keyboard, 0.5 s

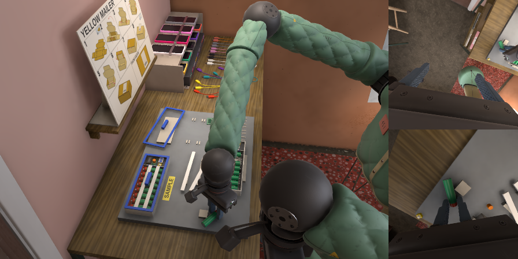R 52 827 553, 0 100 0, -69 0 73, 21. L 121 540 246, 0 100 0, 4 0 100, 110. Camera 865, -1 67 74, 100 2 0

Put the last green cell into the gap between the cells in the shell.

R> d1 w1 x6
